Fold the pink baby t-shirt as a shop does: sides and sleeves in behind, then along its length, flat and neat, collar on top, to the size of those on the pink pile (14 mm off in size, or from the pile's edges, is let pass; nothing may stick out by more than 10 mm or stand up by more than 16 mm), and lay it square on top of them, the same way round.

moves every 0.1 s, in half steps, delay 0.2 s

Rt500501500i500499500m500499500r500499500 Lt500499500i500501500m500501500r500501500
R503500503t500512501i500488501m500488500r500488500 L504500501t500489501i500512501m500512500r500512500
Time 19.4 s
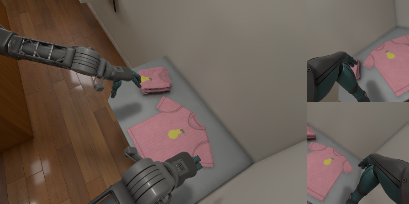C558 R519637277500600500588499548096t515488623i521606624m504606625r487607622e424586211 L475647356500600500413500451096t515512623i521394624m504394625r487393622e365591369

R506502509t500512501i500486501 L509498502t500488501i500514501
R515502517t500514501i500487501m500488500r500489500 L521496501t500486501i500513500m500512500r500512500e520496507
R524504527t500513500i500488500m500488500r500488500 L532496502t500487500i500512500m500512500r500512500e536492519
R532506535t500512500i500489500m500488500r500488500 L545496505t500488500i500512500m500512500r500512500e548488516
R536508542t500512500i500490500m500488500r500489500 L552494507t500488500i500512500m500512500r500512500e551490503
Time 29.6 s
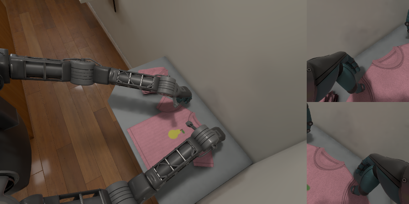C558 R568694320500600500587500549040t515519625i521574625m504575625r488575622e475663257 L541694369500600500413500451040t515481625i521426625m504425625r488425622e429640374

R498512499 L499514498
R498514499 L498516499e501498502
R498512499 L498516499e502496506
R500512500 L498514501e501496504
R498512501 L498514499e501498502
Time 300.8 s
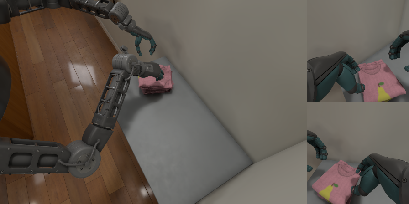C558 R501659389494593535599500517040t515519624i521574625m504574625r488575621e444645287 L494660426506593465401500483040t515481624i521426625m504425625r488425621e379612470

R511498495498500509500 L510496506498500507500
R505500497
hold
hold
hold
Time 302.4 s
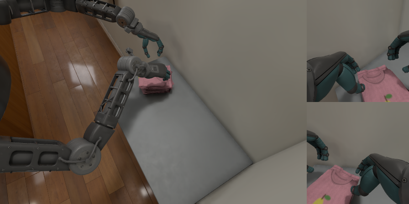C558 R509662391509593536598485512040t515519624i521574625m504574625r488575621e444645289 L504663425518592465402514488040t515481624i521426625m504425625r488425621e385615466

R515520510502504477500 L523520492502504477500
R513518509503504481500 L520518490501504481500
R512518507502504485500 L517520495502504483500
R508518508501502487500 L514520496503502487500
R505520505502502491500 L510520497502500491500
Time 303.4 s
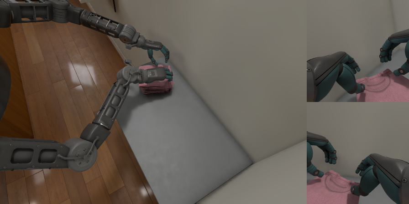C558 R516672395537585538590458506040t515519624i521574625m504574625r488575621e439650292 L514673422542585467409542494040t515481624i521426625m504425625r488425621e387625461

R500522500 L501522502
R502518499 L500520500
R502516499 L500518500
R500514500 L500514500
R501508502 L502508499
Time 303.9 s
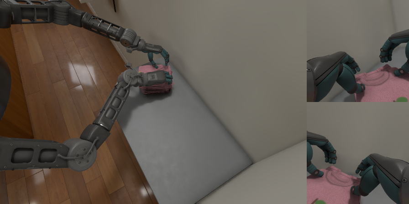C558 R516677395537585538590458505040t515519624i521574625m504574625r488575621e438651292 L514679422542585467410542494040t515481624i521426625m504425625r488425621e388627459

R504504499 L504506499
R506504498 L504504499t499501500
R508504498 L506504498
R508502500 L508504500
R510502499t498500500 L510502499
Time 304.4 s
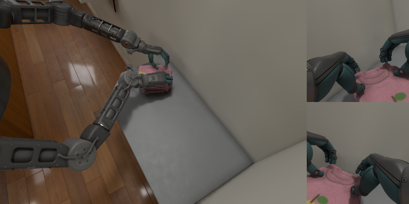C558 R517679395537585538590458505040t516519624i521574625m504574625r488575621e438651293 L515680422541585466409542494040t516480624i521426625m504425625r488425621e388627459

R512502499t498500501 L510502499
R510502499 L510504499
R510502497 L510504499
R510504497t498501500 L508502500t498500500
R508504498 L508502498
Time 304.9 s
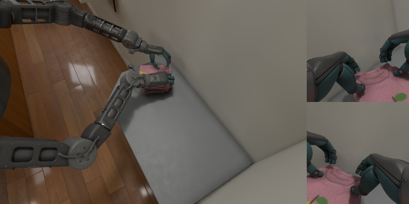C558 R519679396537585538591458505040t516519625i521574625m504574625r488575621e438650293 L517680422541585466409542494040t516481624i521426625m504425625r488425621e391626458

R506504498t497501499 L506504498
Lt498500501
hold
hold
Lt498500500
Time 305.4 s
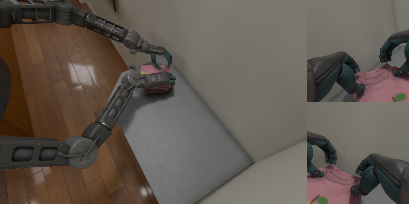C558 R520679396537585538591458505039t515520624i521574625m504574625r488575621e439650294 L518680422541585466409542494040t515481625i521426625m504425625r488425621e392625457

hold
hold
Rt497499500
hold
Lt498500499
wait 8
Rt498499501
hold
Lt498500501
hold
hold
hold
Rt498500499
hold
hold
Rt498499500 Lt497500499
hold
hold
Lt498500500
R501502498
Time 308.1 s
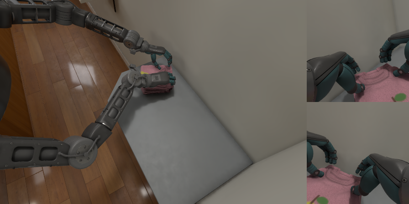C558 R520679396537585538591458505040t515519624i521574625m504574625r488575621e439650294 L519680422541585466409542494040t515481624i521426625m504425625r488425621e392625457

R501500498 L501500502
R501496498 L501496502
R501490498 L500490500
R499482498t498500500 L500482500
R498476501 L498478501e498486509
R496474501t501500500 L498474501t501500500e497484511
R494474502 L496474501t502500500e492490510
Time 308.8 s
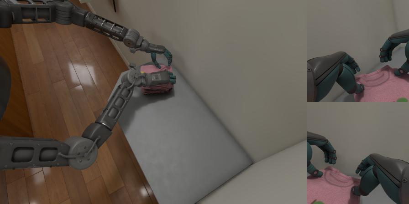C558 R520676395537585538590458505040t513519624i521574625m504574625r488575621e439649293 L518678422541585467409542494040t513481624i521426625m504425625r488425621e392625458

R490478501 L490478501e486500510
R480480501 L477482500
R469486502 L468484502
R461488502e495508489 L461488502
R459492501e495508489 L461492500
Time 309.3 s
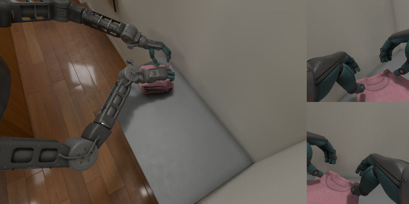C558 R517670395537585538590458505040t514519624i521574625m504574625r488575621e439649292 L515672422542585467410542494040t515480624i521426625m504425625r488425621e389623461

R463496500 L462498498
R465502501 L465500495500502500500
R466504503 L465504495
R468506502 L468506496
R469508500 L471508493
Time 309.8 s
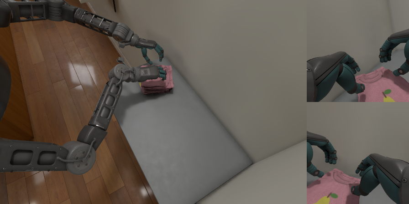C558 R507669396537585538590458505040t514519624i521574625m504574625r488575621e437652290 L505670422541585467410542495040t515480624i521426625m504425625r488425621e379625465

R473510499 L476510494
R479510499 L480510493
R486508502 L484508496
R490506501 L491504498
R494502502 L494504500
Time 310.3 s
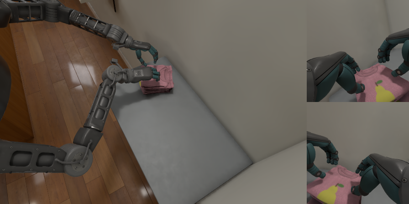C558 R500671396537585538590458505040t514519624i521574625m504574625r488575621e434655289 L498672420541585467410542495040t515480624i521426625m504425625r488425621e373628466

L498502499
R500500500
R500500500
L500500500
hold
R500504500 L500504500
R500508500 L500508500
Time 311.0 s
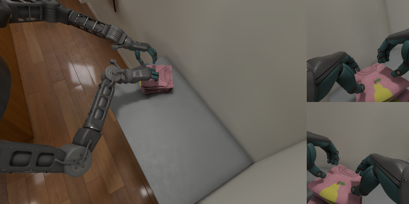C558 R499672396537585538590458505040t514519624i521574625m504574625r488575621e433655289 L497673420541585467409542495040t515480624i521426625m504425625r488425621e372629467

R500514500 L500514500
R500518500 L500520500
R500520500e499500498 L500522500
R500520500e499500498 L500520500
R500518500e498502499 L500518500
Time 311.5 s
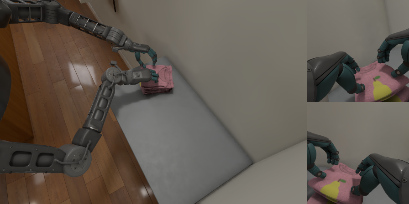C558 R499675396537585538590458505040t514519624i521574625m504574625r488575621e432656289 L497676420541585466409542495040t515480624i521426625m504425625r488425621e372630466

R498516501e498502499 L500514500
R498510501 L500510500
R501506498t501500500 L500506500
Lt500501500
hold
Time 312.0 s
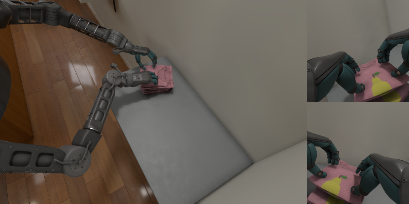C558 R499679396537585538590458505040t514519624i521574625m504574625r488575621e432656288 L498680420541585466410542495039t515480624i521426625m504425625r488425621e372632465

R500502500
hold
Lt499502501
hold
hold
Rt499500500 Lt499503500
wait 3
R502502499t499499500 L502504499
R506502500 L506504498t499503500
R509500502 L508502500
R511500501 L510502499
R512500499 L513502501
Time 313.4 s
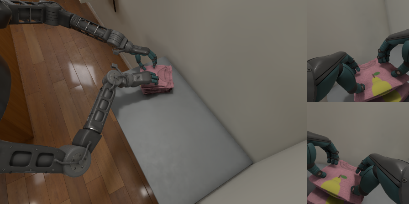C558 R499679396537585538591458505040t515519624i521574625m504574625r488575621e432656288 L498680420541585466409542495040t515481624i521426625m504425625r488425621e372632465

R512500499 L513504501
R513502501 L513504501t499500500
R511502501 L512502499t498499500
R510500499 L512502499
R508500498t499501500 L508504500t498498500
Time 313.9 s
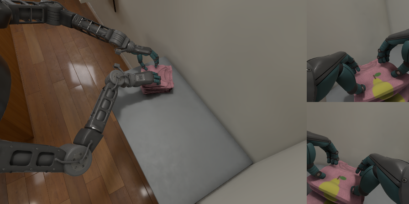C558 R502679396537585538591458505040t515519624i521574625m504574625r488575621e433655289 L500680421541585466409542495042t516483624i521426625m504425625r488425621e375631464

R506502498 L506504500
Lt498498500
hold
L502502499
Lt497499500
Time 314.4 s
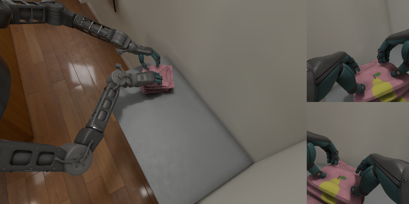C558 R504679396537585538591458505040t515519624i521574625m504574625r488575621e434655289 L502680420541585466409542495040t516481624i521426625m504425625r488425621e376631463

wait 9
R502496499t499501500 L502498499
R502492499 L502494501
R502484501 L502486501
R502478501 L504478501
R505474503 L506474500
R510476499t500499500 L511474503t501500500
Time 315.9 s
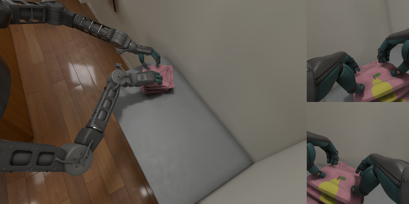C558 R504678396537585538590458505039t515520624i521574625m504574625r488575621e434654289 L502679420541585467409542495040t514480624i521426625m504425625r488425621e376630464

R520478499t501499500 L520478505t502501500
R531482498 L529480507
R537486498 L535486505
R537490498e518482506 L537490507
R535498499 L536498503
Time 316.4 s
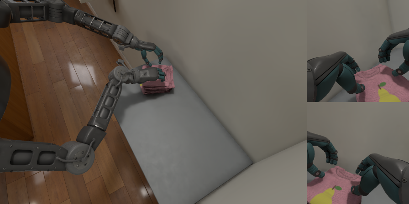C558 R508672396537585538590458505040t515519624i521574625m504574625r488575621e436652290 L506673421541585467409542495040t514481624i521426625m504425625r488425621e380626464

R535504499 L534504503
R534510497 L533512499
R532516498 L531514500e535488482
R525520500 L526518497e529490484
R516520500 L518520499e523496486
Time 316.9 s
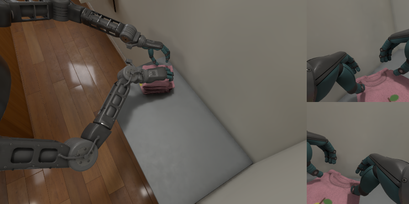C558 R518671395537585538590458505040t515519624i521574625m504574625r488575621e440649292 L516673422541585466409542495041t515481624i521426625m504425625r488425621e389623461

R508522500 L508524500e513502488
R504522499 L504524499e508506490
R502520499 L502520501e506506492
R500516500 L500516500e505500497
R500510500 L500510500e503500497
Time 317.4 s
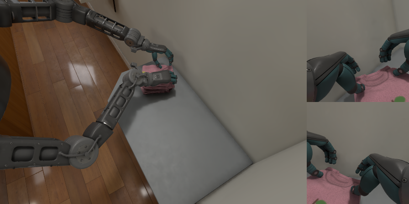C558 R522676395537585538590458505040t515519624i521574625m504574625r488575621e440648294 L520678422541585466409542495041t515481624i521426625m504425625r488425621e394622457

R500508500 L500506500e501502498
Le501502498
Lt499500500
Rt499499500
hold
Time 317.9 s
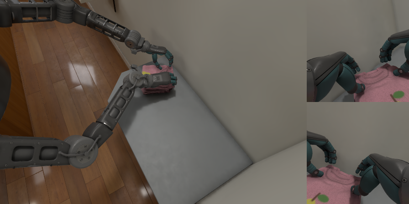C558 R522679395537585538590458505039t515520624i521574625m504574625r488575621e439648294 L520680422541585466409542495040t516481624i521426625m504425625r488425621e395622457

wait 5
Rt499498501 Lt498500500
hold
hold
hold
hold
Lt498501500
Rt499498500
Lt498501501
L500504500
hold
hold
Lt498501500
hold
Lt498501499
hold
Rt499498499
hold
hold
Rt499497500
hold
Rt499498501
hold
hold
hold
hold
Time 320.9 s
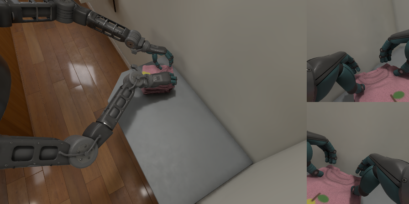C558 R522679395537585538590458505040t515519624i521574625m504574625r488575621e439648294 L520680422541585466409542495040t515481624i521426625m504425625r488425621e395621457

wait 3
Lt498500501
hold
hold
L500504500
R502504499 L502504499
R504502499 L504504499
R508502498 L506504500t498501499
R510504497t500498501 L508504500
R510504497 L508504500
R508504498 L506504500t498500500
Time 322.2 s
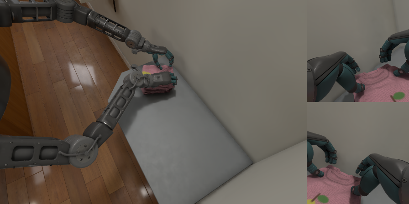C558 R523679395537585538591458506041t515518624i521574625m504574625r488575621e440648294 L521680422541585466409542495040t515481625i521426625m504425625r488425621e396620456

Rt499501500 L504504499
R504506499 L504504499t498499500
hold
R503504497t498502499
hold
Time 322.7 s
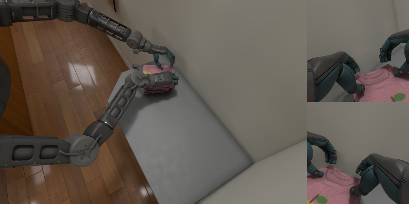C558 R524679396537585538591458506042t516517625i521574625m504574625r488575621e440648295 L522680422541585466409542495041t515482624i521426625m504425625r488425621e398618455

hold
Rt498501500 Lt498499500
hold
hold
Lt499499500
hold
Rt497500500
hold
Lt499500500
hold
Lt499501500
hold
hold
hold
hold
Lt498501501
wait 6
Lt499501499
hold
Lt499502499
hold
hold
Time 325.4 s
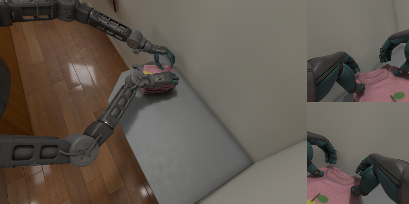C558 R524679396537585538591458505040t515519624i521574625m504574625r488575621e440648295 L522680422541585467409542495040t515480624i521426625m504425625r488425621e398618455

hold
Lt499501501
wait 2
R501500498 L500500500
R501496498 L500496500
R501488498 L500488500
R501482498 L500482500
R500478500t500500499 L500478500
R500480500t502500500 L500478500
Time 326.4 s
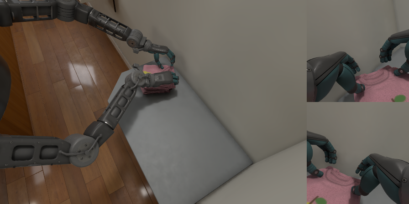C558 R524677395537585538590458505040t513519624i521574625m504574625r488575621e440647295 L522679422541585467409542495041t514481625i521426625m504425625r488425621e398618456

R500486500 L500488500t501499500
hold
L499500498
hold
hold
R499498498501500502500t500494500i500507500m500507500r500506500 L497498503498498501500t500506500i500494500m500495500r500494500
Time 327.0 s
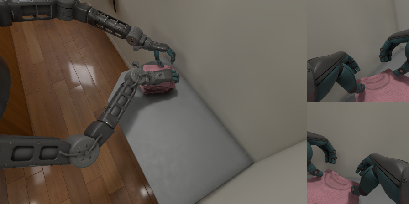C558 R524674395537585538590458505040t515519624i521574625m504574625r488575621e441647294 L522675422541585467409542495040t515481625i521426625m504425625r488425621e397618457

R496496493502500506500t500482500i500519500m500518500r500516501 L493496506499498504500t500518500i500482500m500483500r500484501
R492490486501498510500t500473500i500529500m500527501r500523501 L487492512498498509500t500525500i500472500m500476501r500477501
R490488480501498512500m500523500r500520500 L481486515497496511500t500521499i500480500m500478500r500480500
R492488477500498515500t500487499r500513499 L478490520495494514500t500514498m500486499r500488499
R489492476500498516500t500495499r500507499e512494474 L478492518495496514500i500497499r500492499e490478517
